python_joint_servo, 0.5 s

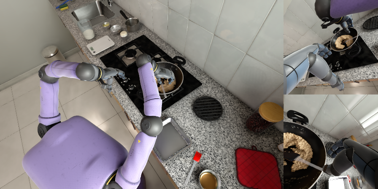R joints 136 5 -102 49 82 -108 85, 662 -152 196, -4 -3 -100, 61 -79 0, 36, tips 17 15 106, 26 66 106, 7 66 106. L joints 151 14 -85 87 100 -98 74, 477 23 279, 0 0 -100, -100 0 0, 83, tips 17 11 104, 26 -92 107, 7 -92 107. Torso joints 198. Camera 201 -420 891, 39 39 -83, 57 -81 -12
right.servo_j([2.375, 0.087, -1.787, 0.853, 1.429, -1.881, 1.477])
right.gripper.move(0.036)
right.move_thumb(0.017, 0.015, 0.106)
right.move_index(0.026, 0.066, 0.106)
right.move_middle(0.007, 0.066, 0.106)
left.servo_j([2.636, 0.253, -1.478, 1.517, 1.742, -1.718, 1.285])
left.gripper.move(0.083)
left.move_thumb(0.017, 0.011, 0.104)
left.move_index(0.026, -0.092, 0.107)
left.move_middle(0.007, -0.092, 0.107)
torso.move(0.198)

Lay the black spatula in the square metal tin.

right.servo_j([2.257, -0.063, -1.809, 0.642, 1.377, -1.865, 1.533])
right.move_index(0.026, 0.067, 0.107)
right.move_middle(0.007, 0.067, 0.107)
left.servo_j([2.636, 0.251, -1.478, 1.516, 1.742, -1.718, 1.286])
